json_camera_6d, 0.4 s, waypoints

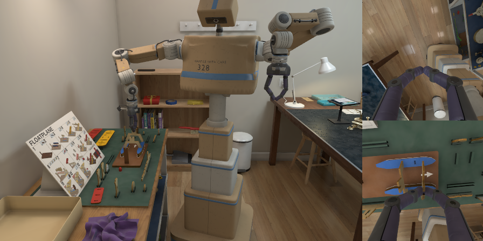R -269 52 1563, 1 94 35, 15 -35 93, 0, tips 0 -5 144, 0 8 145. L 403 -99 1169, 1 95 31, -94 -10 32, 0, tips 0 9 145, 0 -5 146. Base. Camera 667, -1 -95 -31
{"right": {"position": [-0.269, 0.052, 1.563], "rotation": [-0.989, -0.045, 0.140, 0.147, -0.345, 0.927], "gripper": 0.000, "thumb": [0.000, -0.005, 0.144], "index": [0.000, 0.008, 0.145]}, "left": {"position": [0.403, -0.099, 1.169], "rotation": [-0.332, 0.300, -0.895, -0.943, -0.095, 0.318], "gripper": 0.000, "thumb": [0.000, 0.009, 0.145], "index": [0.000, -0.005, 0.146]}, "base": [0.000, 0.000, 0.000]}

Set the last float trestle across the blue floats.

{"right": {"position": [-0.274, 0.060, 1.548], "rotation": [-0.999, -0.001, 0.036, 0.034, -0.350, 0.936], "gripper": 0.000, "thumb": [0.000, 0.021, 0.127], "index": [0.000, -0.031, 0.117]}, "left": {"position": [0.404, -0.099, 1.169], "rotation": [-0.332, 0.299, -0.895, -0.943, -0.095, 0.318], "gripper": 0.000, "thumb": [0.000, 0.006, 0.144], "index": [0.000, -0.001, 0.144]}, "base": [0.000, 0.000, 0.000]}
